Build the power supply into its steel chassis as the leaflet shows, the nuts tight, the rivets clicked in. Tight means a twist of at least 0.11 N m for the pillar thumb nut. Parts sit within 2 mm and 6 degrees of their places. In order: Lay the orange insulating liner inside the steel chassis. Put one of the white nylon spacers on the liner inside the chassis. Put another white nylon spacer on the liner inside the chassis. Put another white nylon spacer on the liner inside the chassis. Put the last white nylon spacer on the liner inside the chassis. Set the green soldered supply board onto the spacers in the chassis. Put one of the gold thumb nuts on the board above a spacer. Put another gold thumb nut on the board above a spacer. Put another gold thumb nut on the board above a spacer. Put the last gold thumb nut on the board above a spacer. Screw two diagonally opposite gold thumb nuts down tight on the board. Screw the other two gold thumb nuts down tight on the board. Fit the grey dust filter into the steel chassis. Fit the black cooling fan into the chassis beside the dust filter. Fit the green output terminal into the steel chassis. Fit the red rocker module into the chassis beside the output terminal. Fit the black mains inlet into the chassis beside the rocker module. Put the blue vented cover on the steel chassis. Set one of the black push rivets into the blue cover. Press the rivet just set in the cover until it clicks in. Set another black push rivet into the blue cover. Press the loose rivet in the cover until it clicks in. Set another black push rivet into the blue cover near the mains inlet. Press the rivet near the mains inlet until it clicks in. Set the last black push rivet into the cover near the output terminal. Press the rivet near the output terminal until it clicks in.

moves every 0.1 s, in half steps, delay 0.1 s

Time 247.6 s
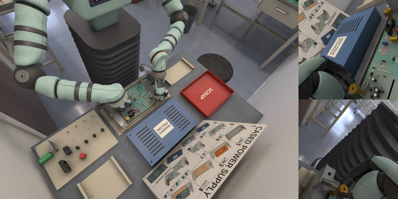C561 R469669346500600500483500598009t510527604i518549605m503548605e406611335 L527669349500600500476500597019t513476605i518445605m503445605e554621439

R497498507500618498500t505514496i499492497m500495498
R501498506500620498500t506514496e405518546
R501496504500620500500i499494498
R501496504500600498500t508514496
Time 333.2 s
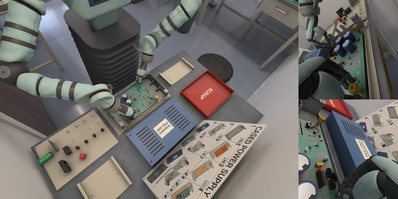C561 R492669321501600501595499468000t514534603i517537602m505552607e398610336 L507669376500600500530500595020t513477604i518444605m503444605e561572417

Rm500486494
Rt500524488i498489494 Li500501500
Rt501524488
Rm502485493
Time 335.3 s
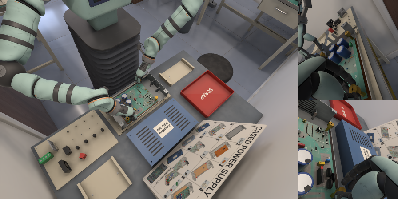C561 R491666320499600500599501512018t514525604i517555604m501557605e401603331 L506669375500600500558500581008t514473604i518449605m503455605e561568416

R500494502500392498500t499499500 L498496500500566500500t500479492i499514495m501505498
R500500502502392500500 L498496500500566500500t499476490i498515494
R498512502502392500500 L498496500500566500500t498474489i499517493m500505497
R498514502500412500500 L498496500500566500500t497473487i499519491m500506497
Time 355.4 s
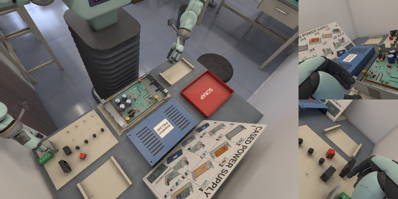C561 R413659288510599509566500425040t513503605i513575606m505537562e362566345 L542642390455586478488518598020t513477604i518444605m504445606e585567476

R498538502
R498530502
R498516502
hold
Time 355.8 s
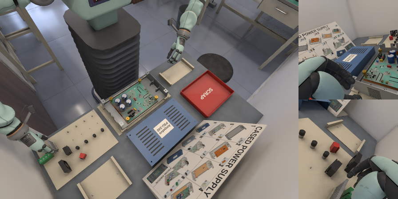C561 R413668289510599509566500425040t513503605i513575606m505537562e363573345 L542643390455586478488518598020t513477604i518444605m504445606e585567476

hold
hold
Rt500505500i500497500
hold
hold
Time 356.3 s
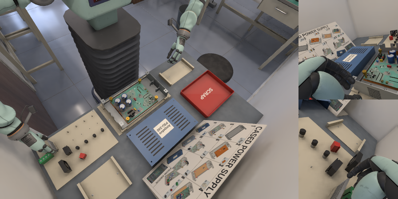C561 R413668289510599509566500424038t513505605i513574606m505537562e363574345 L542643390455586478488518598020t513477604i518444605m504445606e585567476

Rt500504500i500497500
Ri500497500
Rt500503500
Rt500504500i500497500
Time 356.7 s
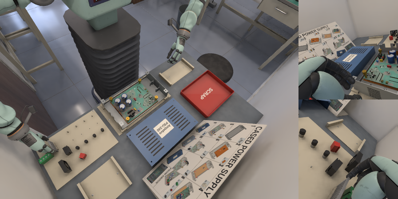C561 R413668289510599509566500424032t512509605i513571606m505537562e363574345 L542643390455586478488518598020t513477604i518444605m504445606e585567476

Rt500499500i500501500
Rt500503500i500497500
Rt501507499i501493499m500500497
hold
Rt501509499i501492499
Rt500509499i500491499m500500497
hold
Rm500500497
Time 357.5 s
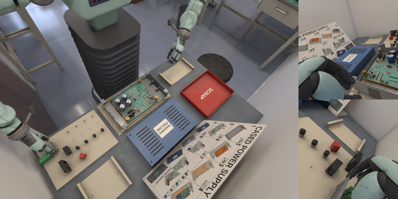C561 R413668289510599509566500424029t513511604i513569605m505537557e363574345 L542643390455586478488518598020t513477604i518444605m504445606e585567476

Rm500500497
hold
hold
R500480502i501492500m500500498
R500452502
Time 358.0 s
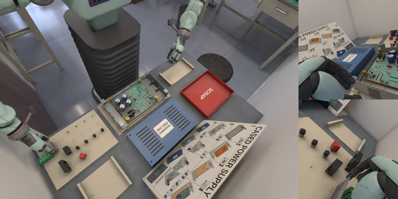C561 R413667289510599509566500424029t513511604i512569605m505537555e363572345 L542643390455586478488518598020t513477604i518444605m504445606e585567476

R501434504
R506430507m500501499
R517440515
R534458526
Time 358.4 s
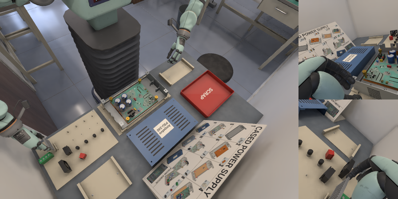C561 R413656289510599509565500424029t512511604i513569605m505537553e362563346 L542642390455586478488518598020t513477604i518444605m504445606e585567476

R544470534
R544480534500500498500
R541490532
R541496532
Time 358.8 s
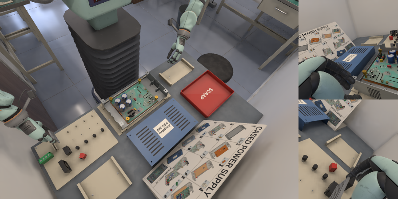C561 R422649296511599508566499425030t512511604i513569605m505538553e364555346 L542643390455586478488518598020t513477604i518444605m504445606e585567476

R539498531500500498500
R542498534
R561498547
R577496558499500496500
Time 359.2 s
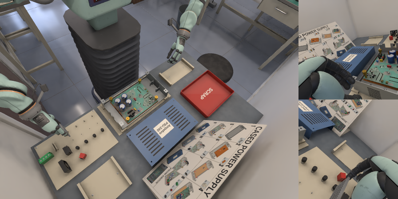C561 R430649302511599508566499425030t512511604i513569605m505538553e364557345 L542642390455586478488518598020t513477604i518444605m504445606e585567476

R582496563
R582496563
R582496563500500498500e520560478
R582498561499500496500
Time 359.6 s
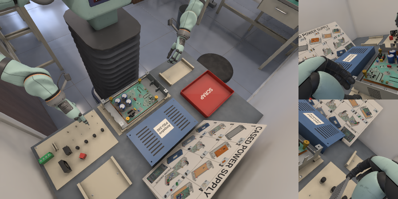C561 R451649316513599508566498425030t512511604i513569605m505538553e367571341 L542643390455586478488518598020t513477604i518444605m504445606e585567476

R582498561
R580496563500500498500
R580496563500500498500
R582498563500500498500
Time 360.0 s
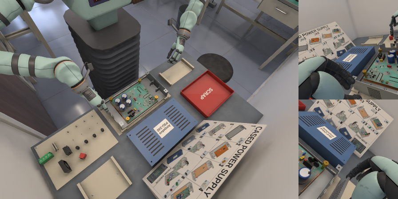C561 R467649328514599507565496425030t512511604i513569605m505538553e374585337 L542643390455586478488518598020t513477604i518444605m504445606e585567476

R582498563499500496500e581578486
R580496561
R580496561
R580498561500500498500
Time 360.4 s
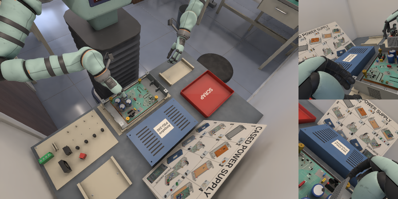C561 R488649343516598507565495424030t512511604i513569605m505538553e397607334 L542643390455586478488518598020t513477604i518444605m504445606e585567476

R580498561
R580498563499500496500
R580496563e601540526
R580496561e602528530
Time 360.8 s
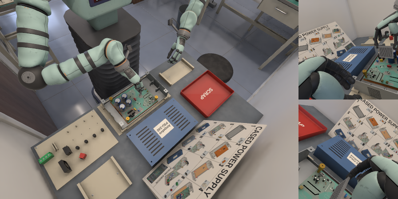C561 R504649354518598507565494424030t512511604i513569605m505538553e413617338 L542643390455586478488518598020t513477604i518444605m504445606e585567476

R580496561500500498500e597524537
R575502556499500496500e586518540
R556516544e562512532
R537528529e537508523
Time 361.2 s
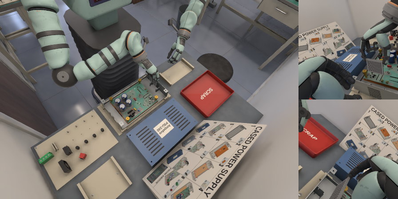C561 R524650369519598506565492424030t512511604i513569605m505538553e438623347 L542643390454586478488518598020t513477604i518444605m504445606e585567476

R515538513500500498500e513508512
R500536502
R496518499
hold
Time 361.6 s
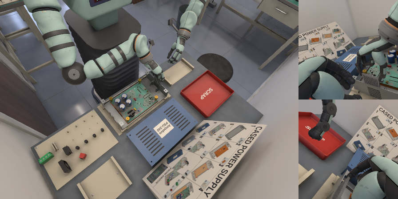C561 R528657371519598506565492424030t512511604i513569605m505538553e439624349 L542643390454586478488518598020t513477604i518444605m504445606e585567476

hold
hold
hold
R496498501
R496498499
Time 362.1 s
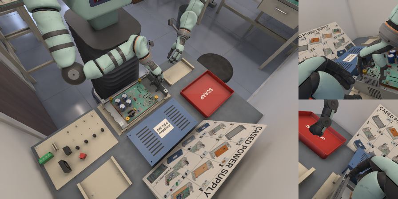C561 R528658371520598506565492424030t512511604i513569605m505538553e439624349 L542643390454586478488518598020t513477604i518444605m504445606e585567476

R496498499
hold
hold
R492498502502500498500
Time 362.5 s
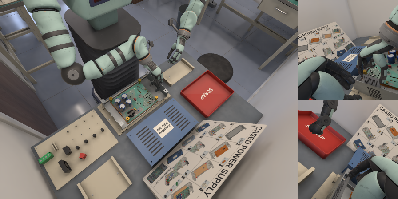C561 R527658371520598506565492424030t512511604i513569605m505538553e439624349 L542643390454586478488518598020t513477604i518444605m504445606e585567476

R488500502
R493502504502500498500
R499504504
R500504502
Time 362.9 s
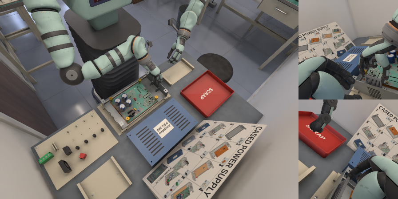C561 R526659372521598507565492424030t512511604i513569605m505538553e437625349 L542643390454586478488518598020t513477604i518444605m504445606e585567476

R500504500
R496502503
R495500505498500502500
R498500502501500506500
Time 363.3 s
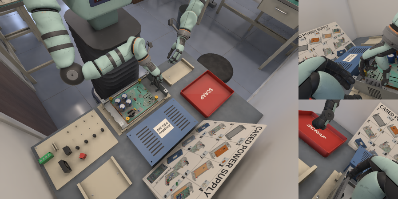C561 R527660372521598507565492424030t512511604i513569605m505538553e437625349 L542643390454586478488518598020t513477604i518444605m504445606e585567476

R502504498506500509500
R503506495506500511500
R502506498504500509500
R500502498503500505500t501508499i500491499
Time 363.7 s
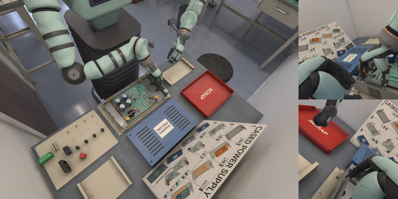C561 R527662372515598510565498424029t512512604i513570605m505538553e439625350 L542643390454586478488518598020t513477604i518444605m504445606e585567476

hold
hold
hold
R495498497t501507500i501493500
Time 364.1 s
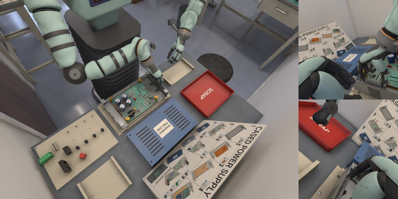C561 R527662371512599511565500424030t513511604i512569605m505538553e440625350 L542643390454586478488518598020t513477604i518444605m504445606e585567476

R495498495t501506500i501494500m500500501
R495500497
R496504499t500505500i500495500m500499502
R496510499m500499502
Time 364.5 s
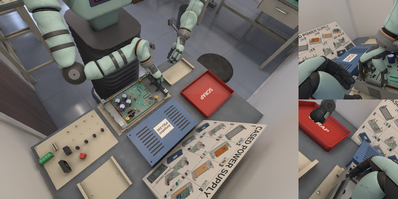C561 R527663371512599511565500424030t513511604i513570605m505538554e439625349 L542643390454586478488518598020t513477604i518444605m504445606e585567476

R498514498m500499502e500496498
R498518498i500496500m500500502e502496498
R496520501t500505500
R496512499m500500502
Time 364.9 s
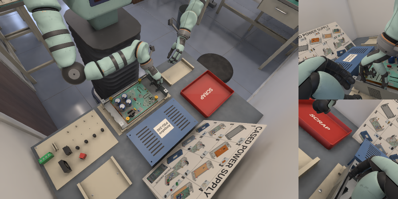C561 R527666371512599511565500424030t513511605i513570605m505537556e439624349 L542642391454586478488518598020t513477604i518444605m504445606e585567476

R498502498t500503500
Ri501497500
Rt500504500i501497500
Ri501497500
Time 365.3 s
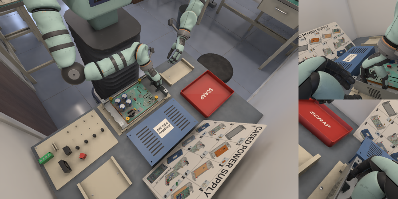C561 R527668370512599511565500424026t512513605i513567605m505537558e439625349 L542643390454586478488518598020t513477604i518444605m504445606e585567476

hold
Ri500498500m500500501
Rt500498500i500502500m500500502
Rt501493500i500505500m500500504
Rt501491500i501507500m500500504
Rt501492500
Ri500503500
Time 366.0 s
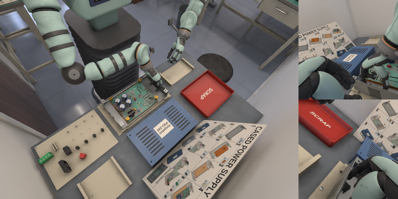C561 R527668371512599511565500424034t513508605i513572605m505536562e439625349 L542643390454586478488518598020t513477604i518444605m504445606e585567476

Rt500498500
hold
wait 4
R498482500
R498454500
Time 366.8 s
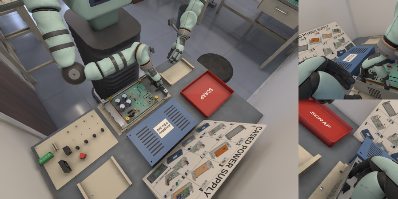C561 R527668371512599511565500424038t513504605i513574605m505536562e439625349 L542643390454586478488518598020t513477604i518444605m504445606e585567476

R498442500
R496450501
R496466501
R498482500
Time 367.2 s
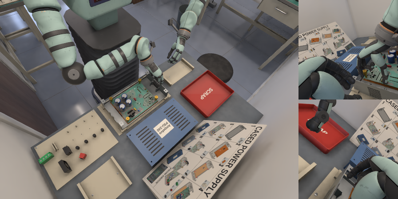C561 R527658371512599511565500424038t513504605i513574605m505536562e440624349 L542643390454586478488518598020t513477604i518444605m504445606e585567476

R498494500
hold
hold
R467498468498500500500t500498500i500503500e468488474
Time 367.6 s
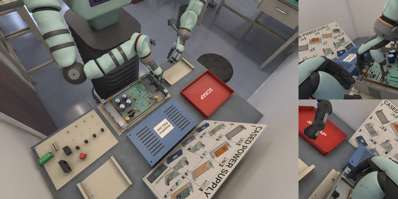C561 R527656371512599511565500424038t513504605i513574605m505536562e440624349 L542643390454586478488518598020t513477604i518444605m504445606e585567476

R438498435496500503500e433478452
R428498425e419474453
R428496425498500502500e416470460
R428496425496500503500e417466464
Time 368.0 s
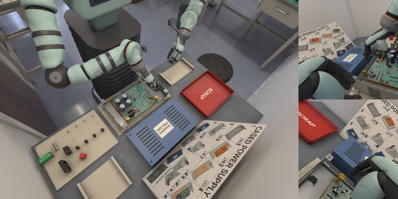C561 R514656357511599509565500424041t513503605i513577605m505536562e428620341 L542643390454586478488518598020t513477604i518444605m504445606e585567476

R428498427e418462468
R430498424498500502500e419458474
R430498424497500505500e421454481
R430496426e424450487
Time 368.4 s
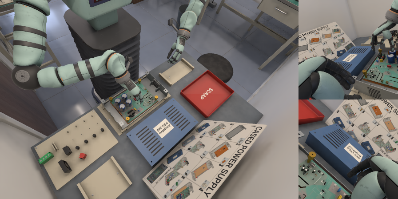C561 R498656340509599508565500424042t513502605i513577605m505536562e409611334 L542643390454586478488518598020t513477604i518444605m504445606e585567476

R428498427498500502500e427448490
R428498425496500503500e429446494
R430498426496500503500
R430496426496500503500
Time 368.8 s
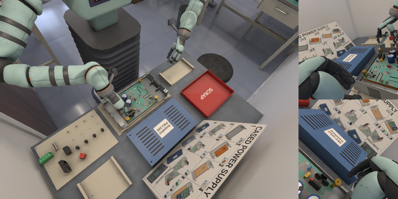C561 R482656324507600506565500424042t513502605i513577605m505536562e392600332 L542643390454586478488518598020t513477604i518444605m504445606e585567476

R430496426
R430498426498500502500
R430498426497500505500
R430496426
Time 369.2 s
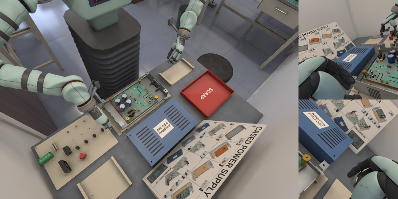C561 R467656307505600504566500425042t513502605i513577605m505536562e381588334 L542643390454586478488518598020t513477604i518444605m504445606e585567476

R430496426496500503500
R430498426496500503500
R430498426
R430496428496500503500
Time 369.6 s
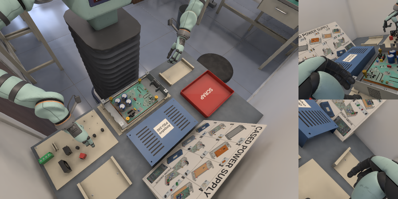C561 R451656290503600502566500425042t513502605i513577605m505536562e375580335 L542643390455586478488518598020t513477604i518444605m504445606e585567476

R430496428
R430498426497500505500
R433498430
R451510451
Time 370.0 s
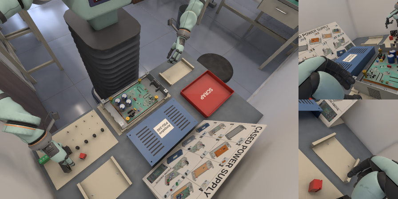C561 R435657274501600501566500425042t513502605i513577605m505536562e375575335 L542643390455586478488518598020t513477604i518444605m504445606e585567476

R472520473
R488514490498500502500
hold
R501498504498500500500
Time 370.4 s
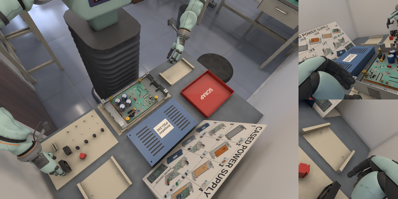C561 R430660268500600500566500425042t513502605i513577605m505536562e376578335 L542643390455586478488518598020t513477604i518444605m504445606e585567476

hold
hold
hold
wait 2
R503496504
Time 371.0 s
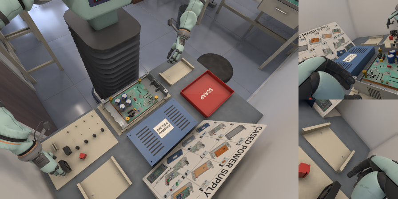C561 R430660268500600500566500425042t513502605i513577605m505536562e376578335 L542643390455586478488518598020t513477604i518444605m504445606e585567476

hold
hold
hold
R500516502
R500534502500500502500
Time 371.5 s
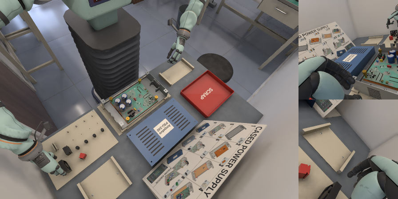C561 R430660268500600500566499425042t513502605i513577605m505536562e376579334 L542642390455586478488518598020t513477604i518444605m504445606e585567476

R500536502
R500530502
R498514502
R498500502
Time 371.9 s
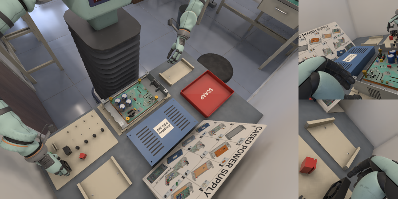C561 R430668268500600500566500425042t513502605i513577605m505536562e378584334 L542643390455586478488518598020t513477604i518444605m504445606e585567476

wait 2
Rt500503500i500496500
hold
R501496504i500496500
Rt500503500i500496500
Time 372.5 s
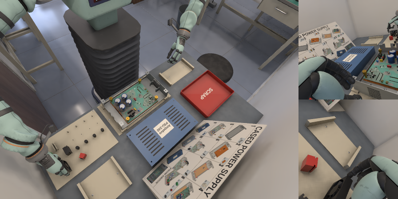C561 R430669268499600500566500425038t513504605i513573605m505536562e378584334 L542643390455586478488518598020t513477604i518444605m504445606e585567476

R500496502i500495500
hold
Rt500503500i500495500
Ri500495500
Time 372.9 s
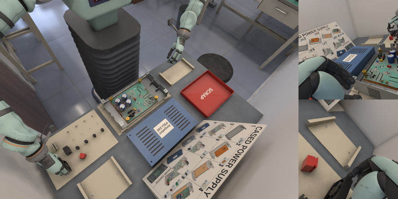C561 R430669268499600500566500425033t513507605i513569605m505536562e378584334 L542643390455586478488518598020t513477604i518444605m504445606e585567476

Ri500498500
Rt501505500i501494500m500500499
Rt501514499i502486498m500500497
Rt501520497i502480496
Rt501520497m500500497
Rt501522496i502479495m500500497
hold
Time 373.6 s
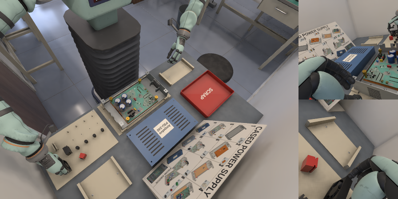C561 R430669268499600500566500425030t513509605i513566605m505537559e378584334 L542643390455586478488518598020t513477604i518444605m504445606e585567476

Rm500500497
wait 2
Rm500500498
hold
R500480502
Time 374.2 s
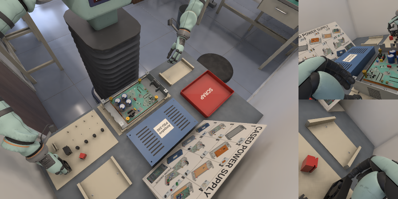C561 R430669268499600500566500425029t513509604i514566605m505537555e378584334 L542643390455586478488518598020t513477604i518444605m504445606e585567476

R500450502t502521497m500501498e493464497
R501430506
R504426511
R522436526500500498500
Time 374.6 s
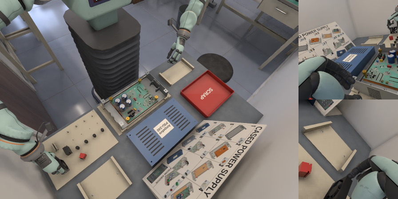C561 R431660268500600500566500425030t513509604i514565605m505537553e376577334 L542642390455586478488518598020t513477604i518444605m504445606e585567476

R545456552501500496500
R561474571
R569488578501500496500
R573496579503500495500
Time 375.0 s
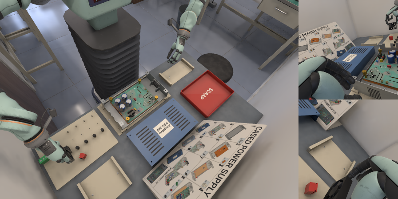C561 R439650278501600500566499425030t513509604i514565605m505538553e374570336 L542643390455586478488518598020t513477604i518444605m504445606e585567476

R574498581503500495500
R572496581501500494500
R570498582501500494500
R572498581503502495500
